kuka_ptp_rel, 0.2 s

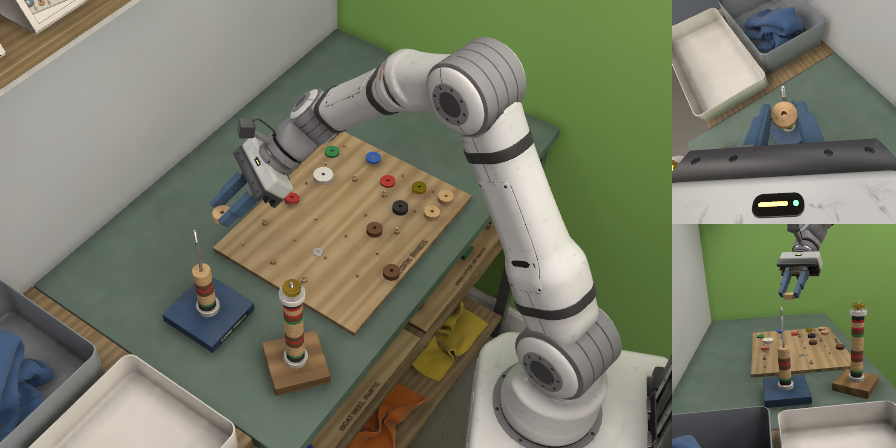R joints 34 28 108 70 49 59, 616 -188 1071, 63 44 -65, 57 -82 0, 31. Torso joints 546. Base. Camera 242 740 2175, 13 -64 -76, -98 -20 0

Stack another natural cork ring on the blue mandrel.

PTP_REL {A1 -2.78, A2 1.14, A3 -2.05, A4 0.72, A5 -1.50, A6 1.80}
GRIP(1.3)
